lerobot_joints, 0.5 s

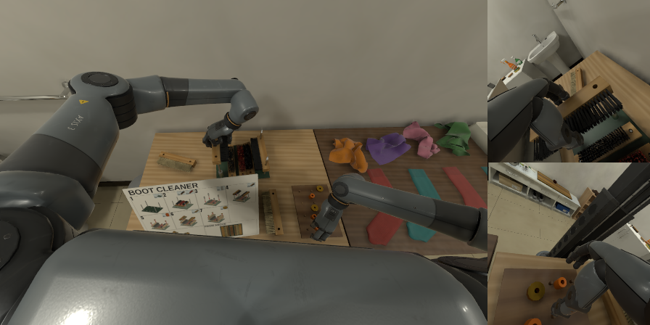R joints 16 78 -62 120 92 -69 -115, 246 -290 52, 0 0 -100, -87 49 0, 78, tips 17 -1 123, 28 94 125, 6 94 125, -13 41 67. L joints 77 35 -90 73 -107 102 -25, 531 134 185, 1 0 -100, 17 -99 0, 60, tips 17 -9 124, 27 -85 125, 6 -85 124, -13 -42 57. Torso joints 785. Base. Head 4 60. Camera 117 5 743, 50 3 -87, 7 -100 0
{"right_j1.pos": 15.8, "right_j2.pos": 77.9, "right_j3.pos": -62.0, "right_j4.pos": 120.4, "right_j5.pos": 91.7, "right_j6.pos": -69.2, "right_j7.pos": -114.9, "right_grip.pos": 81, "right_thumb_x.pos": 16.8, "right_thumb_y.pos": -0.7, "right_thumb_z.pos": 123.5, "right_index_x.pos": 27.9, "right_index_y.pos": 93.7, "right_index_z.pos": 124.6, "right_middle_x.pos": 5.6, "right_middle_y.pos": 93.8, "right_middle_z.pos": 124.6, "right_ring_x.pos": -13.1, "right_ring_y.pos": 40.6, "right_ring_z.pos": 66.8, "left_j1.pos": 76.7, "left_j2.pos": 35.0, "left_j3.pos": -89.5, "left_j4.pos": 72.8, "left_j5.pos": -107.2, "left_j6.pos": 101.9, "left_j7.pos": -25.4, "left_grip.pos": 62, "left_thumb_x.pos": 16.7, "left_thumb_y.pos": -8.9, "left_thumb_z.pos": 123.8, "left_index_x.pos": 27.0, "left_index_y.pos": -84.9, "left_index_z.pos": 124.7, "left_middle_x.pos": 5.6, "left_middle_y.pos": -85.0, "left_middle_z.pos": 124.5, "left_ring_x.pos": -13.5, "left_ring_y.pos": -41.8, "left_ring_z.pos": 56.8, "t1.pos": 785.4, "forward.pos": 0.0, "left.pos": 0.0, "turn_left.pos": 0.0, "pan.pos": 4.0, "tilt.pos": 60.0}

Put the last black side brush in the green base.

{"right_j1.pos": 15.7, "right_j2.pos": 77.9, "right_j3.pos": -62.0, "right_j4.pos": 120.5, "right_j5.pos": 91.6, "right_j6.pos": -69.2, "right_j7.pos": -114.9, "right_grip.pos": 81, "right_thumb_x.pos": 17.1, "right_thumb_y.pos": -1.2, "right_thumb_z.pos": 123.5, "right_index_x.pos": 28.0, "right_index_y.pos": 93.9, "right_index_z.pos": 124.6, "right_middle_x.pos": 5.6, "right_middle_y.pos": 93.9, "right_middle_z.pos": 124.6, "right_ring_x.pos": -13.2, "right_ring_y.pos": 40.6, "right_ring_z.pos": 66.9, "left_j1.pos": 75.6, "left_j2.pos": 34.0, "left_j3.pos": -90.1, "left_j4.pos": 71.7, "left_j5.pos": -107.9, "left_j6.pos": 100.8, "left_j7.pos": -25.2, "left_grip.pos": 47, "left_thumb_x.pos": 20.7, "left_thumb_y.pos": -47.1, "left_thumb_z.pos": 115.6, "left_index_x.pos": 25.1, "left_index_y.pos": -63.4, "left_index_z.pos": 121.8, "left_middle_x.pos": 5.6, "left_middle_y.pos": -65.5, "left_middle_z.pos": 119.6, "left_ring_x.pos": -13.3, "left_ring_y.pos": -41.9, "left_ring_z.pos": 56.7, "t1.pos": 785.5, "forward.pos": 0.0, "left.pos": 0.0, "turn_left.pos": 0.0, "pan.pos": 4.0, "tilt.pos": 60.0}
